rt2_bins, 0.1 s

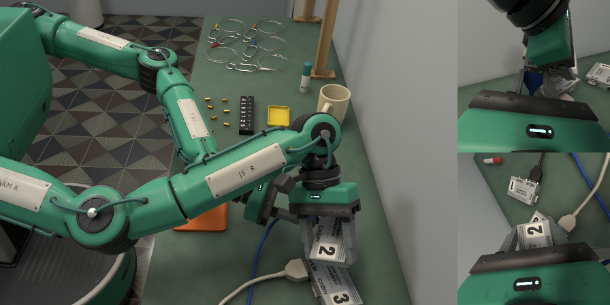R 829 -365 107, 18 -60 -78, -78 40 -48, 65. L 809 -270 104, 95 -26 -14, -29 -92 -27, 39. Camera 669 -753 696, -3 73 -68, 100 5 1

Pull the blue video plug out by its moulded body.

0 127 128 127 130 129 124 128 128 128 128 128 128 128 254
